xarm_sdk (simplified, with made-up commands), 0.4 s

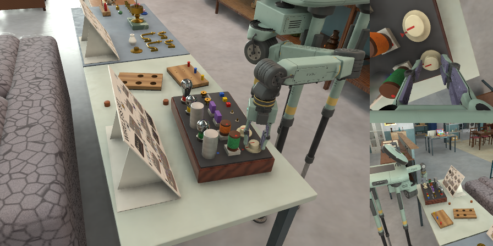R 468 398 104, 0 0 -100, -88 48 0, 43. Base. Camera 960 1015 727, -29 -75 -60, -94 34 3
arm.set_servo_cartesian([468.2, 397.8, 104.3, 179.9, 0.2, -118.4])
arm.set_gripper_position(301)
base.move(0.0, 0.0, 0.0)

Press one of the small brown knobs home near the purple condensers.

arm.set_servo_cartesian([483.3, 379.3, 179.1, 180.6, -0.1, -117.9])
base.move(0.0, 0.2, 0.0)
